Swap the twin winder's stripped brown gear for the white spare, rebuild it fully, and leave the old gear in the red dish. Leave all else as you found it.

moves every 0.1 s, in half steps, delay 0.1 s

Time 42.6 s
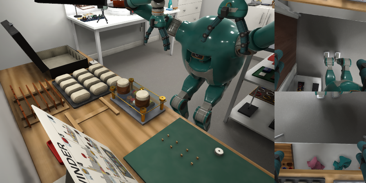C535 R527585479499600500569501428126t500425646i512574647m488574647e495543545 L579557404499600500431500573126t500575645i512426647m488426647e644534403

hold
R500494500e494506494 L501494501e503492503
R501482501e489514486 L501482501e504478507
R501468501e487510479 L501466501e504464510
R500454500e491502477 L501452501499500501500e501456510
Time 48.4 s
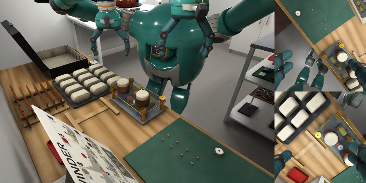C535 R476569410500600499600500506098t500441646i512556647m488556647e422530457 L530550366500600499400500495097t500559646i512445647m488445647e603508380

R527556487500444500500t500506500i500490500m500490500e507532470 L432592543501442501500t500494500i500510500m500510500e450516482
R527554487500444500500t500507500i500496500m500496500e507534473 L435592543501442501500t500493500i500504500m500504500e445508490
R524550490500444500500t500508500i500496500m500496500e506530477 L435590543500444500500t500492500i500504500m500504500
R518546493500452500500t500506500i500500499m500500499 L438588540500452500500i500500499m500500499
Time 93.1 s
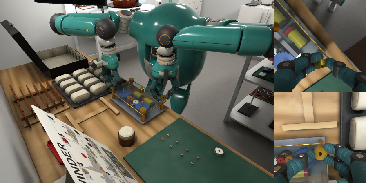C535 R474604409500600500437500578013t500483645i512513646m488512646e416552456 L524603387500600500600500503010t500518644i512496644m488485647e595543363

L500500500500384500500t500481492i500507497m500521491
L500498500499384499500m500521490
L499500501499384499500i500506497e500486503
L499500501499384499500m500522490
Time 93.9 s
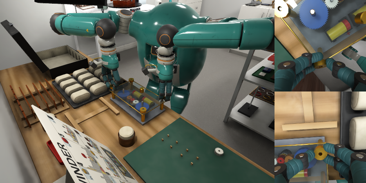C535 R474604409500600500437500578013t500483645i512513646m488512646e416552456 L524603388500600500485500599009t500517644i512497644m488485647e595537364

L499500499499384499500i500505498e499486504
L500500497499384499500
L500500497499384499500
L500500497499384499500e500484506
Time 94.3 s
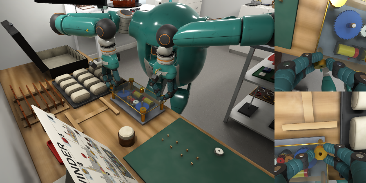C535 R474604409500600500437500578013t500483645i512513646m488512646e416552456 L524603388500600500415500553010t500517644i512497645m488485647e595534365

L500500497499382499500
L501500499499382499500
L501500499499384499500t500482492i500505498m500523489
L501500499499384499500e499480507
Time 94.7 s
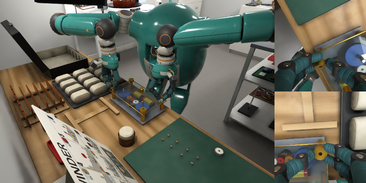C535 R474604409500600500437500578013t500483645i512513646m488512646e416552456 L524603388500600500405500470009t500517644i512497645m488485647e595532366

L501500499499384499500
L501500499500384497500
L503500500500384497500
L501500499499384499500e494480509
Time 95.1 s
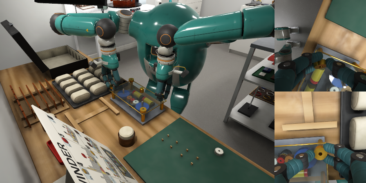C535 R474604409500600500437500578013t500483645i512513646m488512646e416552456 L524603387500600500460500408010t500517644i512496645m488485647e594529367

L501500499499384499500
L501498501499384499500
L501498501499392499500i500504498m500524488
L500496500500430500500
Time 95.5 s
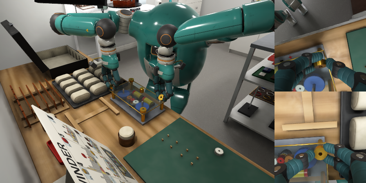C535 R474604409500600500437500578013t500483645i512513646m488512646e416552456 L524603387500600500543500410009t500517644i512497645m488485647e594525369

L500492500500474500500
hold
hold
Li500503499
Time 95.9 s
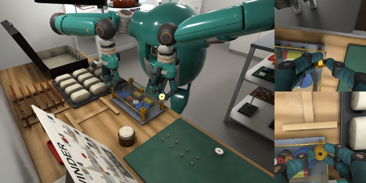C535 R474604409500600500437500578013t500483645i512513646m488512646e416552456 L524602387500600500569500427009t500517644i512497645m488485647e594524369

hold
hold
hold
Lt500486494i500502499m500519491
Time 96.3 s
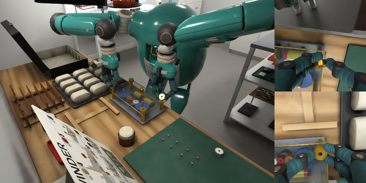C535 R474604409500600500437500578013t500483645i512513646m488512646e416552456 L524602387500600500569500427010t500517644i512496645m488485647e594524369

Lt500495499i500501500m500507498
Lt500501500i500499500m500499500
Lt500502500i500498500m500498500
Lt500503500i500496500m500497500
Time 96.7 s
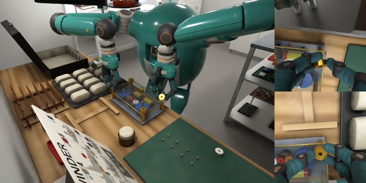C535 R474604409500600500437500578013t500483645i512513646m488512646e416552456 L524602387500600500569500427012t500519645i512496645m488483648e594524369

Lt500504500i500495500m500497500
L500500500500498500500t500511500i500481501m500490499
Lt500508500i500482501m500492499
Rt500519492i500482492m500486495 L500496500500500500500t500504500i500485501
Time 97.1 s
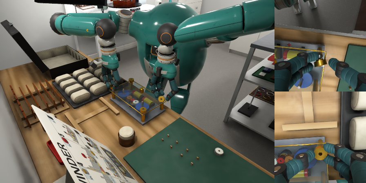C535 R474604409500600500437500578013t500483645i512513646m488512646e416552456 L524602387500600500569500428028t500526645i512485646m488477647e594524369

L500478500e504486507
L500460500e509478511
L500470500
L500488500i500499500
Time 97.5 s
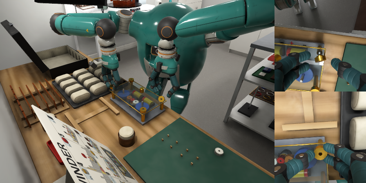C535 R474604409500600500437500578013t500483645i512513646m488512647e416552456 L524596387500600500569500427037t500528645i512475646m488473647e595521371

Li500499500
hold
Lt500501500m500501500
Lt500495499i500504499m500505499
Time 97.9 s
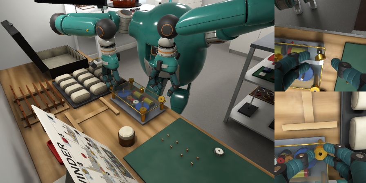C535 R474604409500600500437500578013t500483645i512513646m488512647e416552456 L524596387500600500569500427037t500528645i512474646m488473647e595521371

Lt500498501i500501500m500501500
Lt500493499i500506499m500506499
L500502500500508500500t500501501i500499501m500499501
L500502500500544500500m500499500
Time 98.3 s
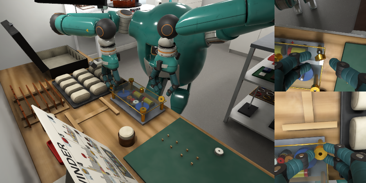C535 R474604409500600500437500578013t500483645i512513646m488512647e416552456 L524596387500600500568500427029t500524645i512477646m488477646e595521371

L500500500501584501500
L500500500501606501500e501516493
L500500500501614501500
L499500501501618501500
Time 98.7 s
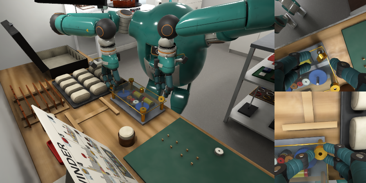C535 R474604409500600500437500578013t500483645i512513646m488512647e416552456 L524596387500600500513500401034t500526646i512475647m488475646e596523370

L500500500500618500500e499516493
L500500500500618500500
L500500500501618501500e500516494
L500502500501618501500
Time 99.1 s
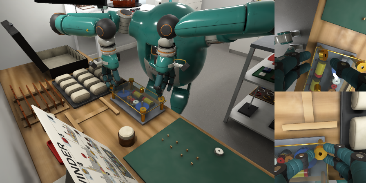C535 R474604409500600500437500578013t500483645i512513646m488512647e416552456 L524596387500600500433500426034t500526646i512475647m488475646e595527368

L500500500501618501500e499512496
L499500501501618501500
L499500501501618501500
L500502500501618501500e500516494
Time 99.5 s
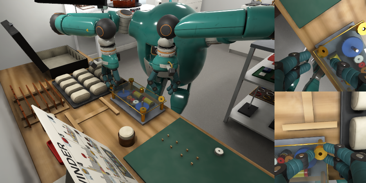C535 R474604409500600500437500578013t500483645i512513646m488512647e416552456 L524596388500600500400500504034t500526646i512475647m488475646e595530367

L500500500501618501500
L500498500500618503500
L500500500500618503500e501514496
L500500500501618501500
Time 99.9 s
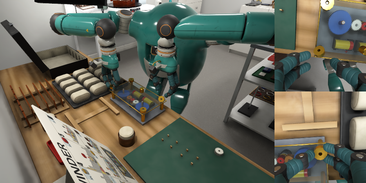C535 R474604409500600500437500578013t500483645i512513646m488512647e416552456 L524596387500600500439500579034t500526646i512475647m488475646e595534365

L500500500501618501500
L500502500501618501500e497512497
L500502500501618501500
L499500501501618501500
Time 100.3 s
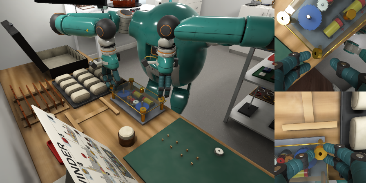C535 R474604409500600500437500578013t500483645i512513646m488512647e416552456 L524596387500600500521500598034t500526646i512475647m488475646e595537364

L500500500501618501500e494514497
L500500500501618501500
L500500500500610503500
L500500500499568501500
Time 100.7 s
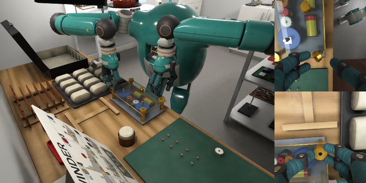C535 R474604409500600500437500578013t500483645i512513646m488512647e416552456 L524596387500600501588500547034t500526646i512475647m488475646e595541364

L500500500500526500500
Rm500485493
hold
L500502500500502500500
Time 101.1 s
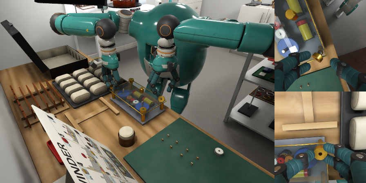C535 R474604409500600500437500578013t500483645i512513646m488512646e416552456 L524596387500600500596500528034t500526646i512475647m488475646e595542363

L501516501500522500500e497504500
L501532501500544500500t500495500i500505500m500504500e500512497
L501536501500552500500i500506500m500505500
L501530501500550500500t500495500
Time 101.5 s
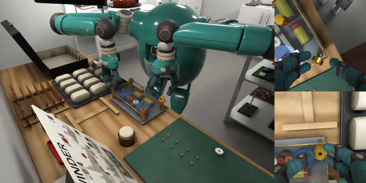C535 R474604409500600500437500578013t500482645i512513646m488512646e416552456 L524600387500600500600500507030t500524646i512477647m488477646e595544363

L500518503500532500500t500495500i500506500m500505500
Lt500495500i500506500m500499500
L500500500500502500500t500495500i500506500m500499500
Lt500495500i500506500
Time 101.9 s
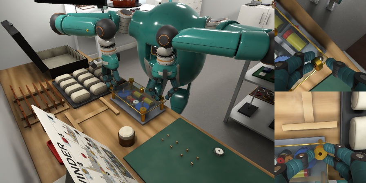C535 R474604409500600500437500578013t500482645i512513646m488512646e416552456 L524604388500600500599500488019t500518646i512484647m488480647e594547362

Lt500495500i500506500
Lt500495500i500506500
Lt500495500i500501499
Lt500506500i500494499m500503500
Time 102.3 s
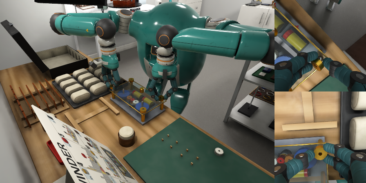C535 R474604409500600500437500578013t500482645i512513646m488512646e416552456 L524603388500600500599500488012t500513646i512488648m488479647e594547362

Lt500518499i500483498m500495500
Lt500520499i500481498
Lt500511500i500489500m500494500
Lt500502500i500497500
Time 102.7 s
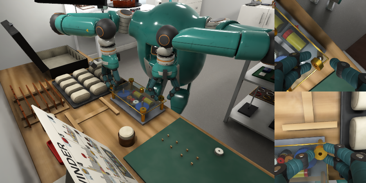C535 R474604409500600500437500578013t500482645i512513646m488512646e416552456 L524603388500600500599500488037t500528645i512473646m488476647e594547362

hold
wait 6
L500496500
L500484500
L499470499
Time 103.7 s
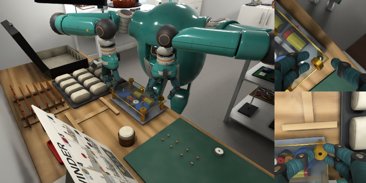C535 R474604409500600500437500578013t500482645i512513646m488512646e416552456 L524603388500600500599500488038t500528645i512473646m488474647e594546362

L499466499
L500470500
L500482500
hold
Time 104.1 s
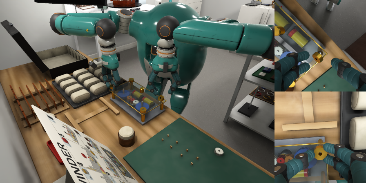C535 R474604409500600500437500578013t500482645i512513646m488512646e416552456 L524596388500600500599500488038t500528645i512473646m488474647e594544363

hold
hold
L500518500
L500534497t500496500i500503501m500504500
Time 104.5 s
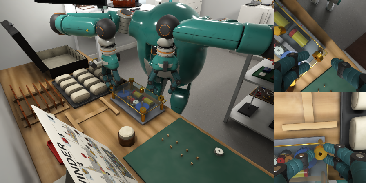C535 R474604409500600500437500578013t500482645i512513646m488512646e416552456 L524596388500600500599500488038t500528645i512473646m488474647e594543363

L500538497500502500500t500495500i500504501m500505500
L500530500t500495500i500504500m500505500
L500518500t500495500i500505500m500505500
Lt500495500i500506500m500505500
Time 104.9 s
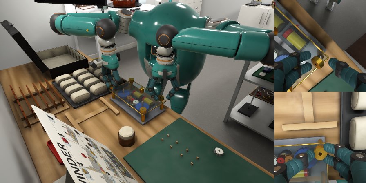C535 R474604409500600500437500578013t500482645i512513646m488512646e416552456 L524603387500600500599500487029t500523645i512476647m488478647e594547362

Lt500495500m500505500
Lt500495500i500505500m500505500
Lt500495500i500506500m500505500
Lt500495500i500506500m500500499
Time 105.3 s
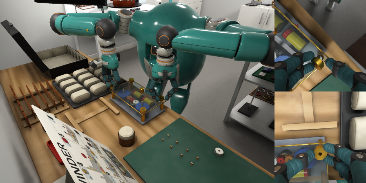C535 R474604409500600500437500578013t500482645i512513646m488512646e416552456 L524604387500600500599500487018t500517645i512482647m488482647e594548362

Lt500495500i500506500m500499500
L501500501t500495500i500500499
Lt500499500i500502499m500501500
Lt500501500i500501500
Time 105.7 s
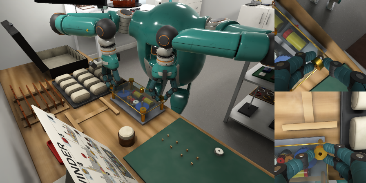C535 R474604409500600500437500578013t500482645i512513646m488512646e416552456 L524604387500600500599500487012t500512646i512484647m488482647e594548362

Li500500501m500501500
Lt500503500i500499501m500499500
Lt500504500i500497500m500497500
Lt500505500i500496500m500495500
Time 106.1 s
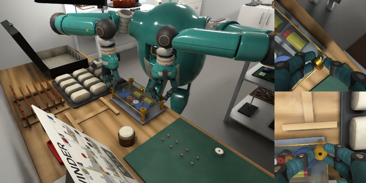C535 R474604409500600500437500578013t500482645i512513646m488512646e416552456 L524604387500600500599500487015t500515646i512484648m488482647e594548362

Lt500510500i500491499m500491500
Lt500511500i500491499m500492500
Lm500496500
hold
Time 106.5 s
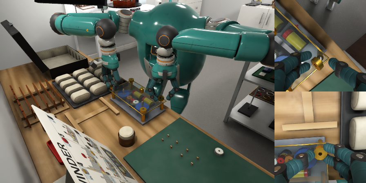C535 R474604409500600500437500578013t500482645i512513646m488512646e416552456 L524604387500600500599500487034t500525646i512476647m488474647e594548362

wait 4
L500498500
hold
hold
L500490500
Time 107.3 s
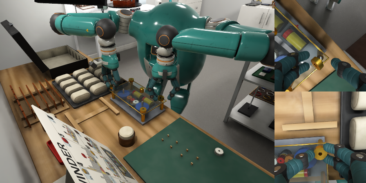C535 R474604409500600500437500578013t500482645i512513646m488512646e416552456 L524603387500600500599500487038t500528646i512473647m488473647e594547362

Re500498500 L500476500e503480503
L499468499
L499468499
L500476500
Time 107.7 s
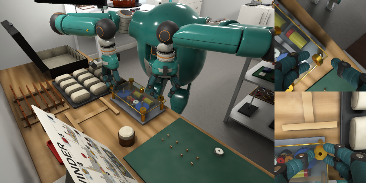C535 R474604409500600500437500578013t500482645i512513646m488512646e416551456 L524599387500600500599500487038t500528646i512473647m488473647e594544363

hold
L500498500
hold
hold
